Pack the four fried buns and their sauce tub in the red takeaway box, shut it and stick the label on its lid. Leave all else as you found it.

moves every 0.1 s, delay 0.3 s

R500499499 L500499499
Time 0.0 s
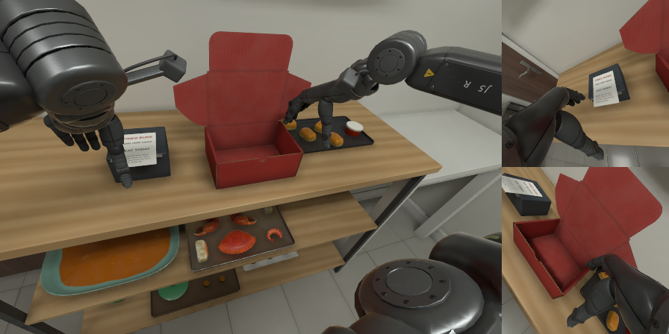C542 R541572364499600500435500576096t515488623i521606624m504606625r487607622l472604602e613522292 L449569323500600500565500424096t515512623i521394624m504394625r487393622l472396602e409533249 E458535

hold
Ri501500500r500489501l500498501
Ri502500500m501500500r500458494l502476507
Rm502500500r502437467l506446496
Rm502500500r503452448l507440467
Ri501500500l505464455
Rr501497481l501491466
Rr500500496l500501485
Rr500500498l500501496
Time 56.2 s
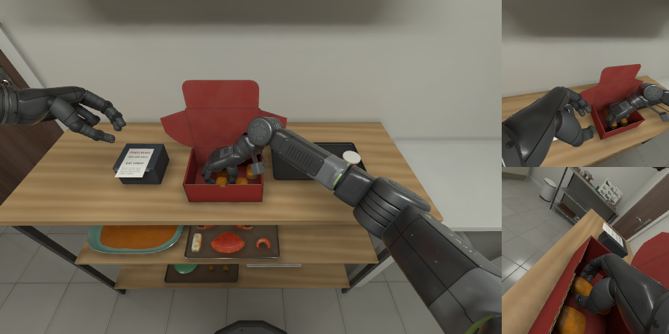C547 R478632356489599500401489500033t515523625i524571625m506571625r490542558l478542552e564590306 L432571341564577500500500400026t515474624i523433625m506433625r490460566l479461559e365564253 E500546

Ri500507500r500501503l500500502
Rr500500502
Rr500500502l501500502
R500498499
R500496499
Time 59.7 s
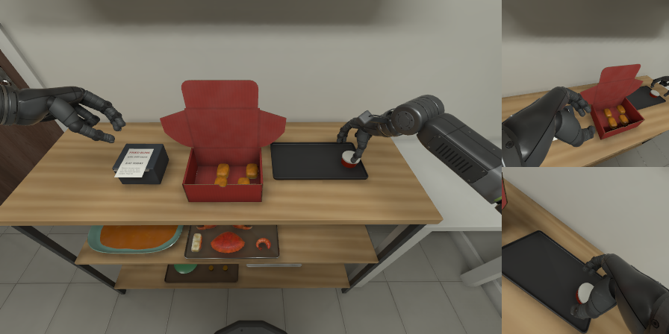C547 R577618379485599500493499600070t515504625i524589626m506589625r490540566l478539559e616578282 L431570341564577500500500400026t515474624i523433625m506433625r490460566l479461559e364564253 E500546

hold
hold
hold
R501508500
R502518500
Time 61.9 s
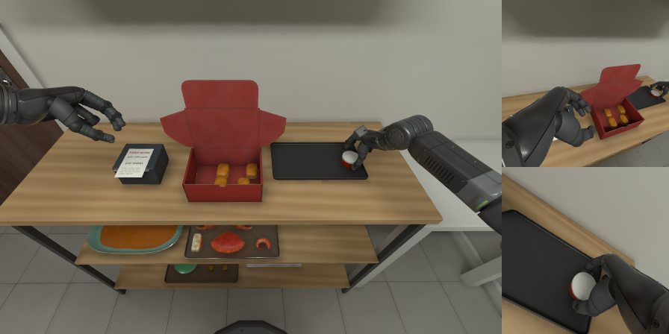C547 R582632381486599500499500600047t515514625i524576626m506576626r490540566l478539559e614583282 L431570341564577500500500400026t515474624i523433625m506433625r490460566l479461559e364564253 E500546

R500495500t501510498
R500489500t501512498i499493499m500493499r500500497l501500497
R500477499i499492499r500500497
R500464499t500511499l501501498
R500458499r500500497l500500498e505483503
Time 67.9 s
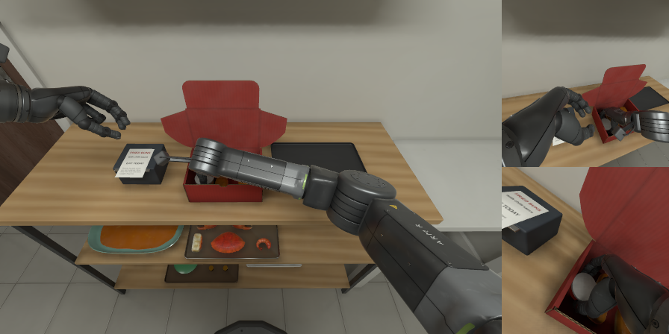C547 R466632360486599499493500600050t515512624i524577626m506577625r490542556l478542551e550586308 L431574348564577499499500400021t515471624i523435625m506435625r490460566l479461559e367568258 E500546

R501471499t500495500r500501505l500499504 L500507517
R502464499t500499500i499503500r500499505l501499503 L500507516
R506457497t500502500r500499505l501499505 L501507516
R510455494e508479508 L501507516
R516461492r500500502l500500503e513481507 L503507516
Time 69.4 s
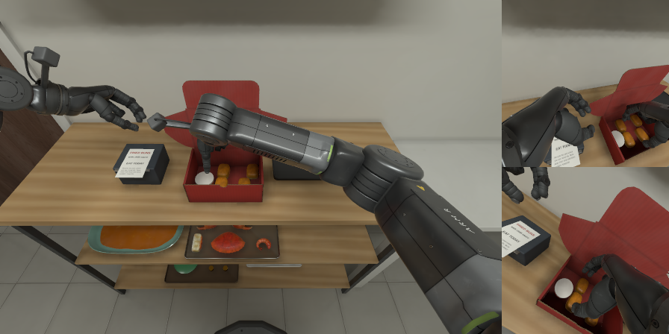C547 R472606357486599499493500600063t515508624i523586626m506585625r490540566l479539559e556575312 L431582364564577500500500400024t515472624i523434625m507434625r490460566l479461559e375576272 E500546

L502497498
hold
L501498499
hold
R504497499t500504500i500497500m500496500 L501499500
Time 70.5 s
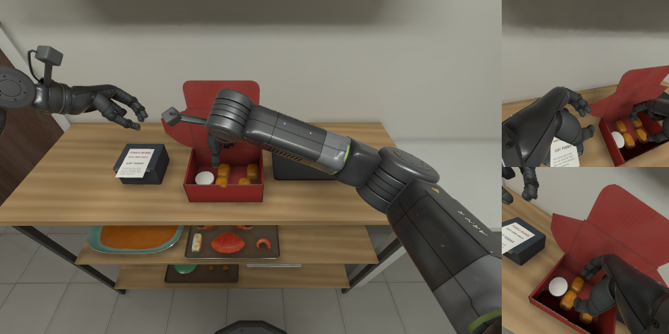C547 R481602358479598499494500600039t515520624i523575626m506573626r490540566l479539559e567577311 L432583366564577500499500400024t515472624i523434625m507434625r490460566l479461559e376577273 E500546

R553478504499501510500i500497499m500498499 L503505509
R553479504500501510500t500505499i500495499m500497499r500500498l500500499 L503504510
R553478504500501510500t500501500i501500500m500499500r500500499l500499500 L504504510
R553479504499501511500i500501500r500500501 L503505510
R553480508499502512500t500499500r500500501l500500501 L503505509
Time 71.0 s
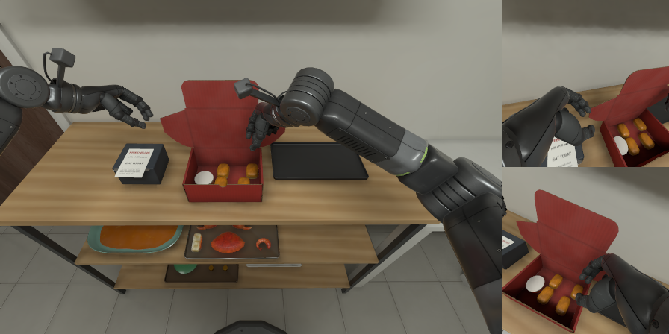C547 R507591360463593499496499600024t515527624i523565625m506566625r490540566l479539559e592577303 L433585371564577499499500400024t515472624i523434625m507434625r490460566l479461559e379578277 E500546

R548487515499502512500 L503505509
R532500528500502513500 L504504509
R516511538500501513500e498509498 L503504510
R502517537499501511500 L502504509
R496514528500501507500 L501503506
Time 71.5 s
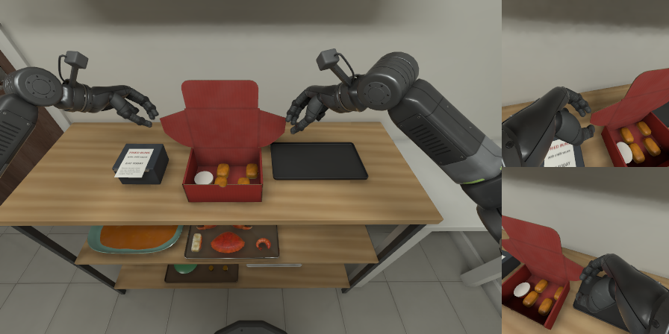C547 R529584367445583500499500600024t515527624i523566625m506566625r490540566l479539560e607578292 L434588376564577499499500400024t515472624i523434625m507434625r490460566l479461559e382580282 E500546

R495508514
R498502503
L501498498
hold
hold
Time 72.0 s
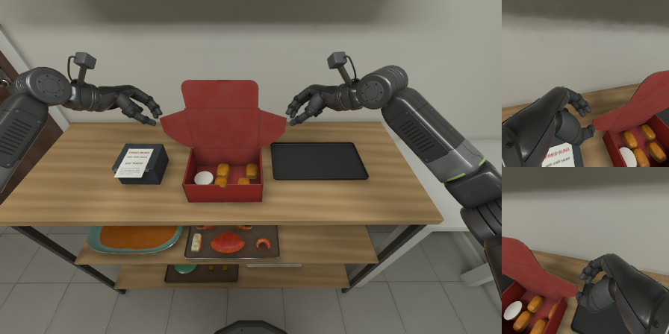C547 R529590379436577500499500600024t515527624i523566625m506566625r490540566l479539560e603581293 L435590379564577500500500400024t515472624i523434625m507434625r490460566l479461559e384580283 E500546

hold
hold
R499499499 L500499499
hold
hold
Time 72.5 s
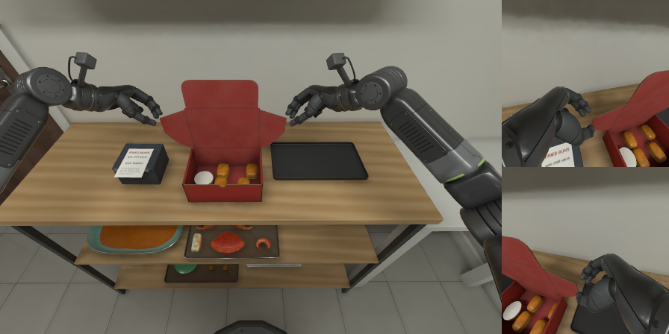C547 R529590379436577500500500600024t515527624i523566625m506566625r490540566l479539560e603581294 L435590379564577500500500400024t515472624i523434625m507434625r490460566l479461559e384580283 E500546

L500499499
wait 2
R497503499 L504503499
R492510499500500501500 L510510498
R487516499 L515516498
R485518499 L517518499
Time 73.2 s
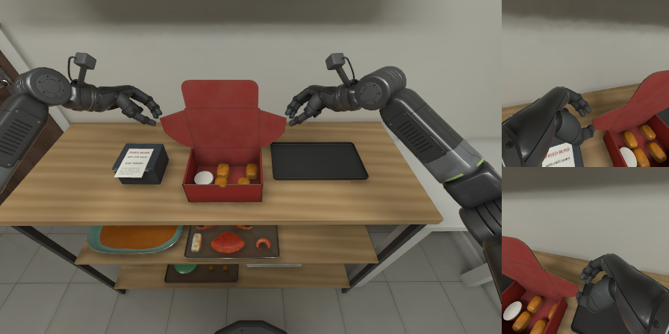C547 R528590379436577500500500600024t515527624i523566625m506566625r490540566l479539560e603582294 L435590379564577500500500400024t515472624i523434625m507434625r490460566l479461559e384580283 E500546

R486516499500501500500 L515516499500499499500
R489513499 L513512499
R493507499 L508506499
L504502499
hold
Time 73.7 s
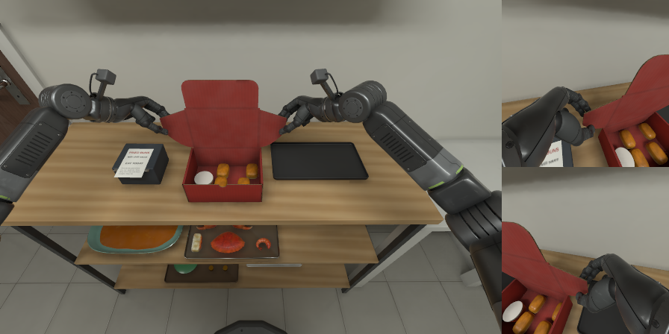C547 R521599379435576500500500600024t515527624i523566625m506566625r490540566l479539560e599586294 L442599379565576500500500400024t515472624i523434625m507434625r490460566l479461559e386585283 E500546

hold
R501499499
hold
hold
R502499498
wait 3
Rt500503500i500497500m500496500 Lt500498500i500503500m500503500
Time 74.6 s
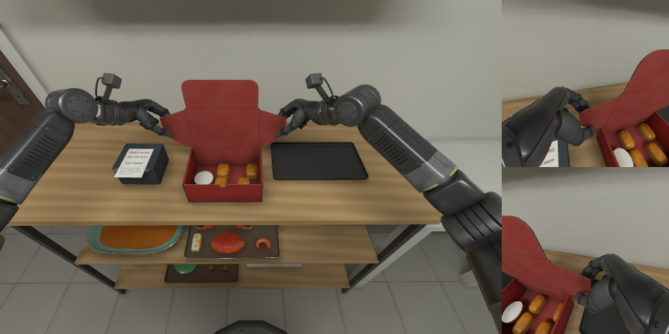C547 R521600379435576500500500600024t515527624i523566625m506566625r490540566l479539560e599587294 L443600379565576500500500400024t515472624i523434625m507434625r490460566l479461559e386585283 E500546

Rt500504500i500496500m500495500 Lt500497500i500504500m500504500
Rt500504500i500496500m500495500 Li500504500m500504500
Rt500504500i500496500m500495500 Lt500497500i500504500m500505500
Rt500503500i500496500m500495500 Li500504500m500505500
Rt500503500i500496500m500495500 Lt500497500i500505500m500505500
Rt500504500i500496500m500495500 Li500505500m500505500
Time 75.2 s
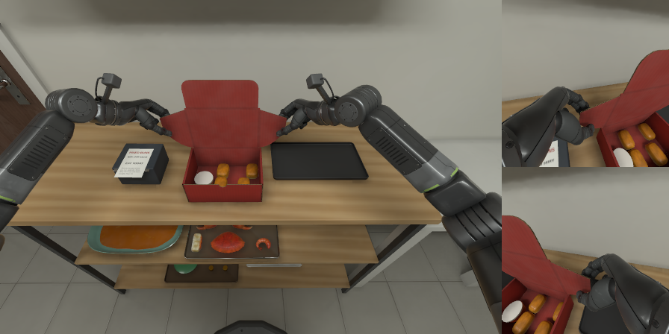C547 R521600379435576500500500600015t515531624i524562625m506561625r490540566l479539560e599587294 L443600379565576500500500400017t515470624i523438625m507438625r490460566l479461559e386585283 E500546

Rt500504500i500496500m500495500 Lt500497500i500505500m500505500
Rt500504500i500495500m500495500 Lt500497501i500505500m500505500
Rt500504500i500495500 Lt500497501i500505500m500504500
Rt500501500i500498500m500499499 Lt500496500
Rt500505498i499499499m500497498r500500499l500500499 Lt500494500
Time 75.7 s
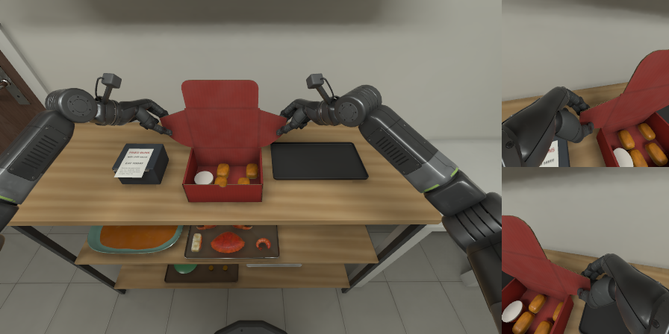C547 R521600379435576500500500600002t515537624i524555625m506553626r490540566l479539560e599587294 L443600379565576500500500400005t515466624i524445625m507446625r490460566l479461559e386585283 E500546

Rt501510496i499498498m499495497r500500497l501500497 Lt500497499i500502499
Rt501512496i499496498m499493497 Lt500493497i499504498m499504498r500500499l500500499
Rr500500497l501501497 Lt501488495i498507497m499507496r500500497l501500497
Rr500500497 Lt501487495
R501498499500501500500m500493496r500500497l500500498 L500499498500499500500r500500497l501499497
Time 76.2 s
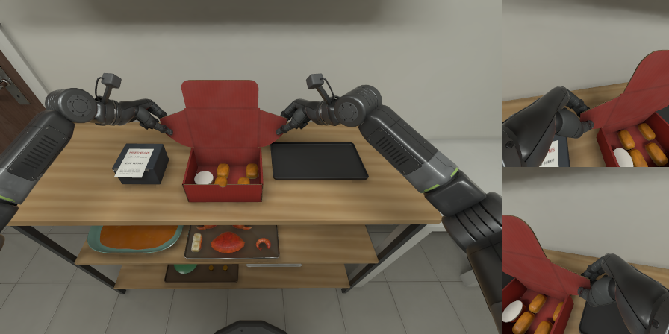C547 R521600379435576500500500600000t515539624i523553625m506552625r490540564l479539558e599587294 L443599379565576500500500400000t515463625i524448626m507448626r490460566l479461559e386585283 E500546

R500498496500505501500t501511496r500500497l500500498 L501499495500495499500r500500497
R500499493500510502500r500500497l500500498 L501499492500490499500t501488496r500500497l500500498
R500499489500515502500 L501499489501485498500r500500497l500500498
R499499487500519503500r500501498l500501498 L502499488501482498500e488500483
R498499487501520503500 L503499487501480497500r500499497l500499498
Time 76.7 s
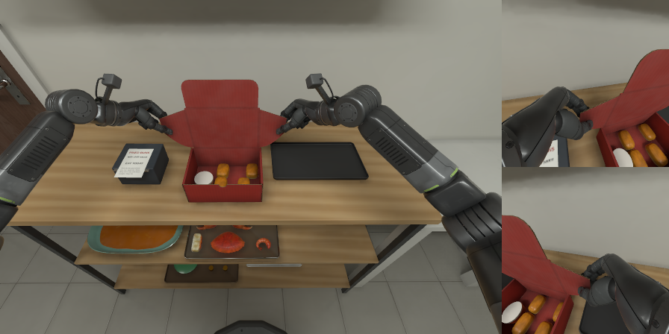C547 R521600378435576503505500600000t515539624i523552625m507551625r490540560l479540554e599588293 L443600378565576503505500400000t515462624i524449625m506449625r490460561l479460555e385585281 E500546

R496500487501520503500 L505499487501480497500
R495500487501519503500r500501499l500501499 L506500487501480496500
R493500487501520504500 L508500487501481496500r500499499l500499499
R491499486502520504500e483515501 L510500486502481496500
R489500485503520504500r499501499e480515502 L513500486502481496500
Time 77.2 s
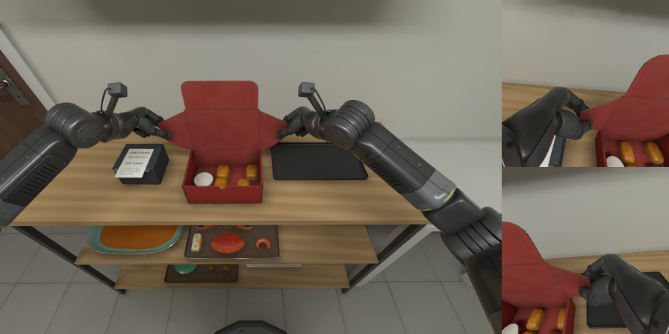C547 R520600374436573525536500593000t515539624i523552625m507552625r490541558l478541552e598594290 L443600374564573525536501407000t515462624i523449625m506449625r490459557l478460552e381588274 E500546

R487500486503519504500 L514500487502480496500r499499499l500499499
R486500487503519504500 L515500488503480496500
R485500488503519504500 L516500488504481496500
R483500489505518505500 L518500489505482495500
R481500490507517506500 L519500491507483494500i498508497m499504499r500499500e528523508
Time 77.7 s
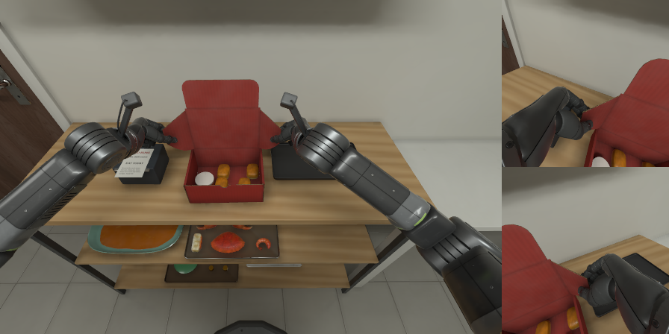C547 R516600369444567548565500576000t516539624i523553625m507551625r490542556l478542551e588602291 L447600369556568548565500424000t515462624i524449625m506450624r490458556l478458551e386596273 E500546

R481502490509516506500 L521502492509484494500e529523505
R482505489512513503500 L519506490512487497500e525523498
R486509487514508500500t499512496i499494498m499495498r500501499 L517510488514491500500e518522490
R489515484516504497500 L513516485516495504500
R492519483518502494500e503511487 L511520483517498506500
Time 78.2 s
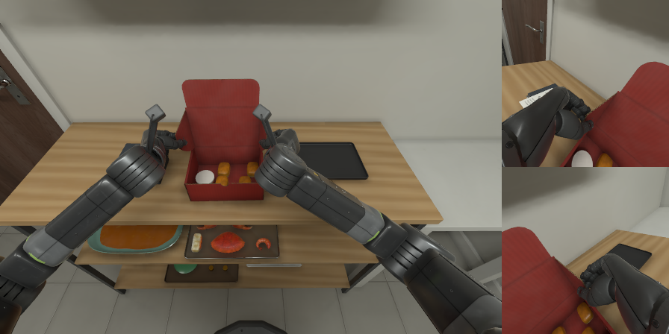C547 R509600365457556571585499552000t517538624i524554625m507551625r490542556l478542551e572609291 L455600365544556571585501447000t517462624i524447626m506450625r490457556l478458551e399608275 E500546

R493524484519501493500e504510487 L510524484518499507500t498488496m500504498
R494525486518501493500 L509526487518499507500
R494524489515501494500t497512496 L509527490515499507500
R495520493512501495500 L508527493512499506500
R496513496 L507524497t496488496m500502499
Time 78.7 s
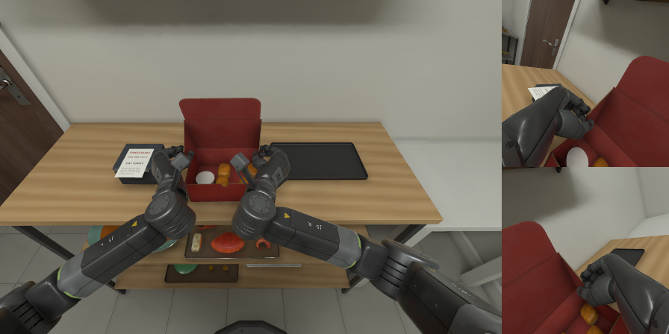C547 R506608359468534588589478541001t518538624i524557626m506551625r490543556l478542551e572615285 L458607359532535588589521459000t518462624i524445627m506450625r490457556l478458551e401617264 E500546

R496506499502498498500t497512496m500497499 L506519500
L506515502
L506513502t498488495i497513495m500505497
R497503501
hold
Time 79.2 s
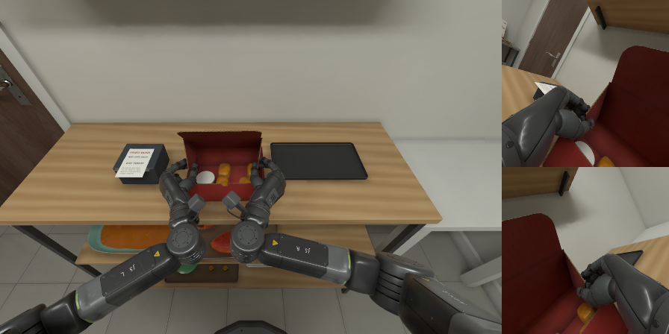C547 R506613357472523593588468534002t516537625i524558626m506550625r490544555l478542551e571617283 L459614357528522593588533466000t519461624i525442627m506450625r490456556l478458551e404620261 E500546

Rt498512495i499491497m500499499
Rt499506498i499496499m500499500
Rt500499500i500501500m500501500
R497502500
Rt500499500i500502500m500502500
Rt500499500i500502500m500503500
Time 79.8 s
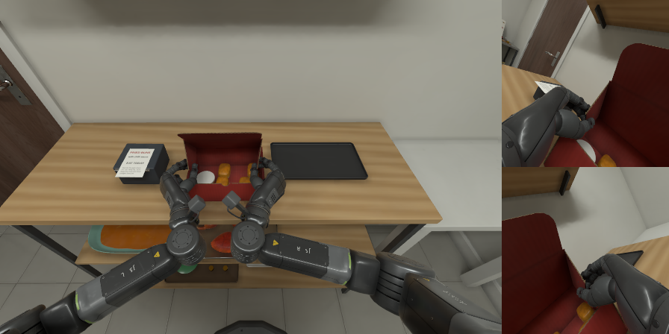C547 R506613357472524593588468535003t516536625i524558626m507550625r490544556l478542551e571617283 L459615357529522593588533465000t521460623i526442627m507449625r490456556l478458551e404620261 E500546

R499503502t500497500i500504500m500504500
Rt499491499i500508499m500513500r501498503l501498502
Rt499487499i500513498m500517500r501496506l500499503
Rt499485499i500518497m500520500r500498507l501498506
Rt499484500i499522497m500518500r500497509
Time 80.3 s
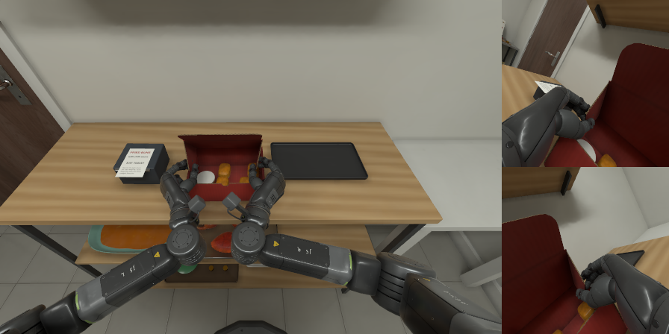C547 R505613357470523593588468536011t517532625i524563627m507554625r490544555l478542551e572617283 L459615357529522593588533465000t520460624i526442627m507449625r490456556l478458551e404620261 E500546

Rt500483500i500518499m500518500r499499512l500500503
Rt500482500i500513501m500517500r499500511l500500502
Rt500483500i501510502m500517500r499501508l500500502
Rt500490500i500505501
hold
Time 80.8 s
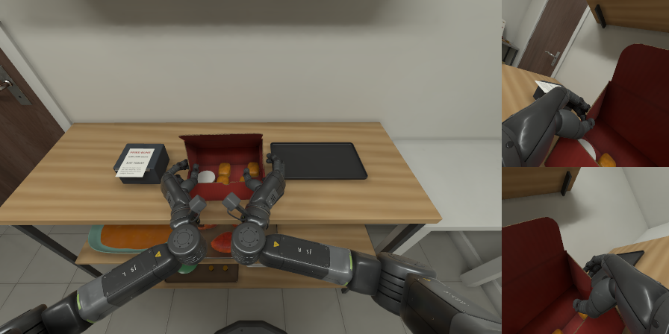C547 R505613356470523593587468536065t515508624i523591624m507585625r490539566l478540558e571617283 L459615357529522593588532465000t520461624i526442627m507449625r490457556l478458551e404620261 E500546

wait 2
R501504504r500500503
R503501499499498499500r500500502
R506496492497495499500
R510489483495491499500r500501500e528494497
R514482478493488499500r500501497e536490496
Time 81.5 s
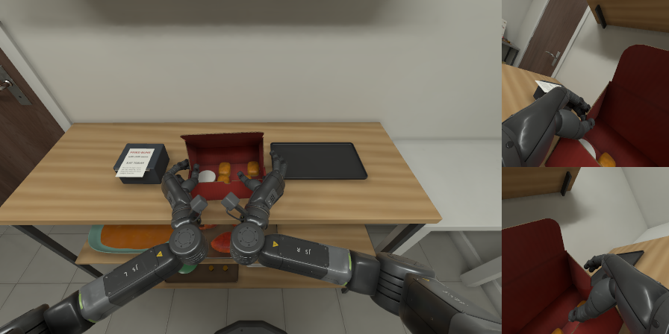C547 R505613356471524593588468536088t515495624i523598625m507598625r490540569l478539559e572617283 L460615357528522593588532466000t520461624i526442627m507449625r490457556l478458551e405620261 E500546

R517480485491486499500e541484498
R517481498490484499500r500500498e542478500
R518481508490483499500r500500498e544472502
R519481512489483499500e544467502
R519482512489484499500e542464500
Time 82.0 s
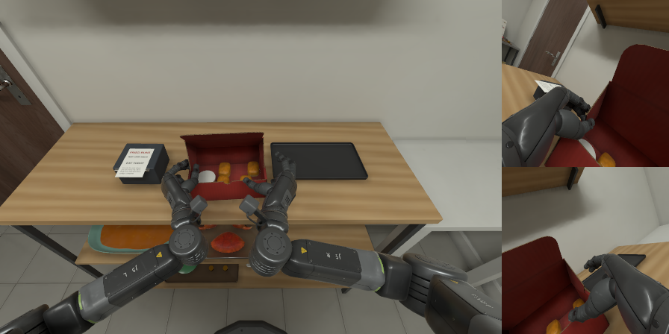C547 R510606348455534583579472555088t515495624i523598625m507599625r490541568l479539559e589611281 L460615357528522593588532466001t520461624i526442627m507449625r490457556l478458551e404620261 E500546

R518481512489484499500r500499499e541460499
R516481512489483500500
R513481513489483500500
R510481514489483499500
R506481515489483499500
